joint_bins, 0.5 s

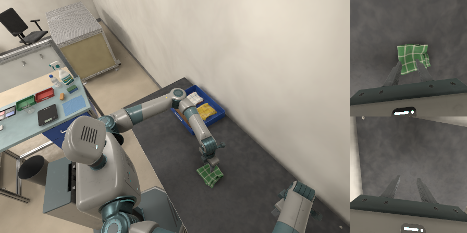R joints 99 39 -116 72 103 -73 -71, 725 -359 139, 0 0 -100, -98 -18 0, 59. L joints 82 17 -99 104 79 -79 99, 532 -5 69, 1 -2 -100, 17 -98 2, 49. Torso joints 756. Base. Camera 308 -421 1150, 12 63 -77, 93 -35 -13

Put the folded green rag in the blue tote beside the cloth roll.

128 128 128 128 128 128 128 118 123 142 127 139 119 135 126 98 128 128 128 128
